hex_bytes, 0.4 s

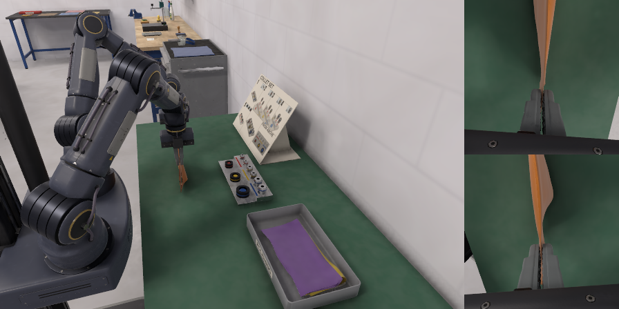R -190 606 975, 0 100 0, 98 0 22, 3. L -230 607 1159, 0 100 -1, -98 0 -22, 2. Base. Camera 1596, 0 51 86, 100 0 0

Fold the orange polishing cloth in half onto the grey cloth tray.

6368A76E57FD8057E2F3A9B27816DA7FA7FA7D9FD0800800800
